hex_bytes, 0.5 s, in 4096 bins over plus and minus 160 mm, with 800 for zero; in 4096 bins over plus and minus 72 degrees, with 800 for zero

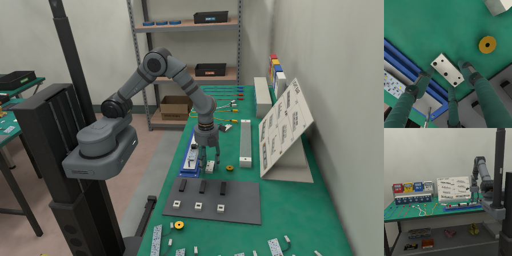R 23 718 910, 0 100 0, 98 0 -19, 60. Base. Camera 734, -3 50 87, 100 7 0

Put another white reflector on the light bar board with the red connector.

8017FD7F7800800800AA7800800800
